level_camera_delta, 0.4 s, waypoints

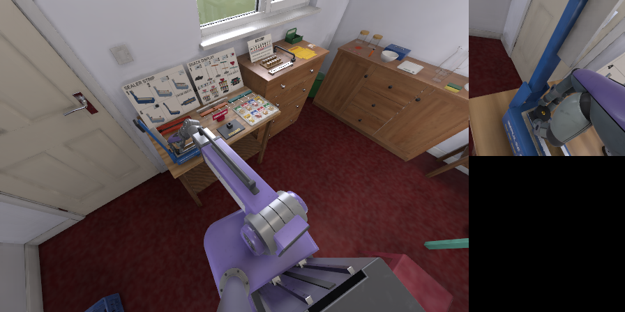R -331 742 525, -8 99 -10, -97 -5 26, 21, tips 17 28 122, 24 63 123, 6 65 121, -9 31 77, -18 32 68. Base. Camera 831, 0 84 55, 100 0 0

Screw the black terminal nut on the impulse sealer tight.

R499500499500570499484t501517494i498490497m500495498r500499495l502500494 B500500500
